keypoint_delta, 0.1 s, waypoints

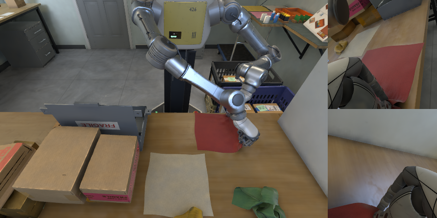R 359 649 452, 0 100 0, 68 0 -73, 0, tips 17 42 134, 18 58 135, 7 49 68, -11 46 60. L 350 649 634, -1 100 -1, 74 1 67, 0, tips 18 -44 133, 18 -59 134, 7 -48 68, -11 -46 60. Base. Camera 682, -1 69 72, 100 1 0

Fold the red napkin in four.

R504500503497501502504501496t501512496i501490496r500500500 L503500500503500503503501503t500492497i501508497m500500500r500500500 B500500500
